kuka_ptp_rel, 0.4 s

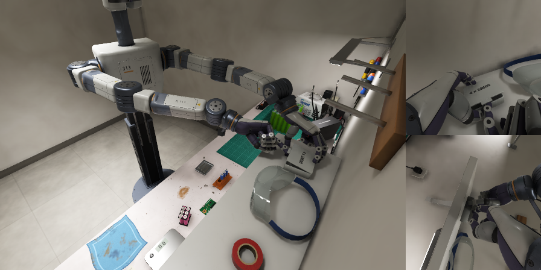R joints 90 -15 -97 30 30 -22 -3, 836 143 1253, 91 -23 -35, 29 95 12, 0, tips 33 78 94, 31 109 121, 5 40 64, -10 38 59, -22 37 55. L joints 90 16 -77 25 -109 43 -144, 878 241 1233, 32 -30 -90, -91 -34 -21, 68, tips 17 -9 124, 26 -90 124, 7 -94 125, -10 -43 56, -22 -41 51. Torso joints 841. Base. Camera 1070 -260 1670, -65 44 -62, 56 83 -1

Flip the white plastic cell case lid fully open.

R: PTP_REL {A1 1.18, A2 1.62, A3 0.52, A4 3.44, A5 -0.41, A6 -1.86, A7 0.48}
R: SET_index({index_x -2.2, index_y 1.3, index_z -0.2})
L: PTP_REL {A1 0.07, A2 -0.41, A3 0.17, A4 -0.82, A5 0.22, A6 -0.08, A7 -0.58}
L: GRIP(53.3)
